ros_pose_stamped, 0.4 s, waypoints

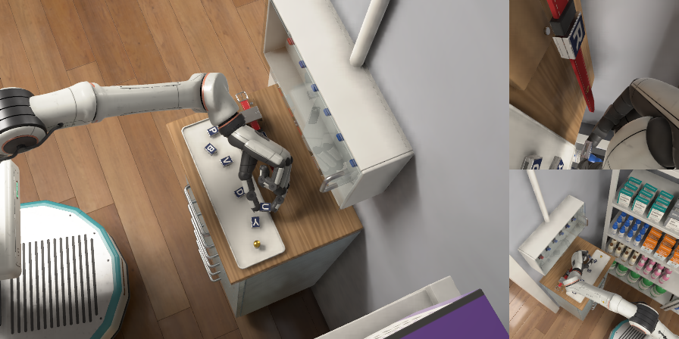R 789 -52 61, -13 -82 -55, 99 -17 2, 10, tips 21 44 176, 22 87 178, 10 63 90, -15 61 80, -31 59 73. Base. Camera 652 -423 1361, 9 33 -94, 99 -16 4
pose: {position: {x: 0.7889, y: -0.0519, z: 0.0613}, orientation: {x: 0.677, y: 0.563, z: -0.358, w: 0.311}}
gripper: {position: 0.0098}
thumb: {thumb_x: 0.0208, thumb_y: 0.0441, thumb_z: 0.1764}
index: {index_x: 0.0223, index_y: 0.0870, index_z: 0.1779}
middle: {middle_x: 0.0097, middle_y: 0.0633, middle_z: 0.0897}
ring: {ring_x: -0.0147, ring_y: 0.0613, ring_z: 0.0800}
little: {little_x: -0.0315, little_y: 0.0591, little_z: 0.0727}
base: {forward: 0.0000, left: 0.0000, turn_left: 0.000}

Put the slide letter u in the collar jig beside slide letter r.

pose: {position: {x: 0.8436, y: -0.0527, z: 0.0603}, orientation: {x: 0.578, y: 0.653, z: -0.311, w: 0.378}}
gripper: {position: 0.0000}
thumb: {thumb_x: 0.0220, thumb_y: 0.0591, thumb_z: 0.1724}
index: {index_x: 0.0241, index_y: 0.0724, index_z: 0.1731}
middle: {middle_x: 0.0096, middle_y: 0.0633, middle_z: 0.0897}
ring: {ring_x: -0.0150, ring_y: 0.0618, ring_z: 0.0798}
little: {little_x: -0.0304, little_y: 0.0589, little_z: 0.0732}
base: {forward: 0.0003, left: -0.0005, turn_left: 0.000}
